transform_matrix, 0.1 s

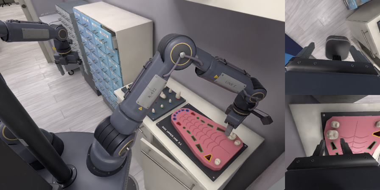R 213 -663 852, 0 0 -100, -72 69 0, 48. L 456 133 955, 0 0 -100, 0 -100 0, 110. Base. Camera -257 -352 1454, 74 11 -66, 11 -99 -4
right matrix: -0.689 -0.725 0.001 0.213 -0.725 0.689 -0.001 -0.663 0.000 -0.001 -1.000 0.852; gripper: 0.048
left matrix: 1.000 -0.001 -0.001 0.456 -0.001 -1.000 0.001 0.133 -0.001 -0.001 -1.000 0.955; gripper: 0.110
base: 0.000 0.000 0.000

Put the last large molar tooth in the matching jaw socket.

right matrix: -0.563 -0.826 0.000 0.247 -0.826 0.563 0.000 -0.633 0.000 0.000 -1.000 0.868; gripper: 0.054
left matrix: 1.000 -0.001 0.000 0.456 -0.001 -1.000 0.000 0.133 0.000 0.000 -1.000 0.955
